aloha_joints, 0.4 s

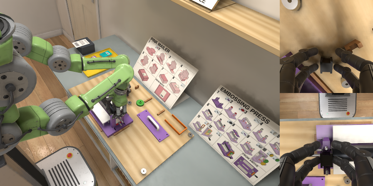R joints -7 -28 76 52 125 144 41, 402 -147 147, -21 1 -98, 0 100 1, 20, tips 18 -18 146, 18 18 147, -18 19 147, -18 -19 147. L joints -20 31 6 47 31 -100 -165, 565 24 35, 0 0 -100, 81 -59 0, 31, tips 19 24 147, 18 -23 147, -18 -24 147, -18 23 147. Torso joints 831. Base. Camera 119 -595 895, 47 48 -74, 78 -63 9
[-0.343, 0.534, 0.102, 0.821, 0.543, -1.754, -2.882, 0.25, 0.019, 0.024, 0.147, 0.018, -0.023, 0.147, -0.018, -0.024, 0.147, -0.018, 0.023, 0.147, -0.131, -0.497, 1.319, 0.907, 2.187, 2.507, 0.719, 0.16, 0.018, -0.018, 0.146, 0.018, 0.018, 0.147, -0.018, 0.019, 0.147, -0.018, -0.019, 0.147, 0.831, 0.000, 0.000, 0.000]

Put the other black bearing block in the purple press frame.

[-0.343, 0.540, 0.095, 0.813, 0.538, -1.742, -2.888, 0.09, 0.019, 0.012, 0.144, 0.018, -0.010, 0.143, -0.018, -0.010, 0.143, -0.018, 0.009, 0.143, -0.130, -0.492, 1.308, 0.910, 2.193, 2.499, 0.725, 0.32, 0.018, -0.028, 0.146, 0.018, 0.028, 0.147, -0.018, 0.024, 0.144, -0.018, -0.024, 0.144, 0.831, 0.000, 0.000, 0.000]
